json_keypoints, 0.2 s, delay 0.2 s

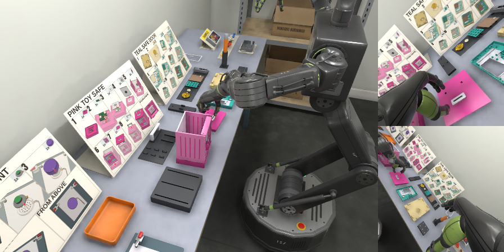R 301 -306 383, 1 0 -100, 92 39 1, 96, tips 15 -12 123, 21 106 124, 4 106 125, -13 107 122, -28 104 102. L 454 170 70, -1 1 -100, -99 10 1, 37, tips 15 -20 125, 24 -73 126, 7 -72 126, -10 -41 66, -21 -39 60. Base. Camera 187 1210 880, 25 -73 -64, -95 -32 -1
{"right": {"points": [300.1, -305.6, 503.1, 247.5, -328.2, 382.7, 354.4, -283.0, 383.4], "thumb": [15.0, -12.0, 123.1], "index": [21.1, 105.7, 124.2], "middle": [4.0, 106.3, 125.3], "ring": [-12.5, 106.7, 121.6], "little": [-28.1, 104.4, 102.2]}, "left": {"points": [455.3, 168.9, 189.8, 425.7, 172.6, 70.1, 482.7, 166.7, 69.6], "thumb": [15.4, -20.3, 124.9], "index": [24.1, -72.7, 125.8], "middle": [6.6, -72.5, 125.7], "ring": [-9.6, -40.5, 66.4], "little": [-21.0, -39.0, 59.5]}, "base": [0.0, 0.0, 0.000]}

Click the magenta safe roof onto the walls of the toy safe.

{"right": {"points": [299.9, -305.5, 503.1, 247.4, -328.2, 382.8, 354.2, -283.0, 383.5]}, "left": {"points": [449.4, 158.3, 181.0, 425.0, 161.5, 61.2, 471.6, 156.7, 60.7], "thumb": [15.4, -24.7, 123.9], "index": [24.2, -68.1, 124.9], "middle": [6.6, -68.1, 124.8], "ring": [-9.6, -40.6, 65.6], "little": [-20.8, -38.9, 59.5]}}
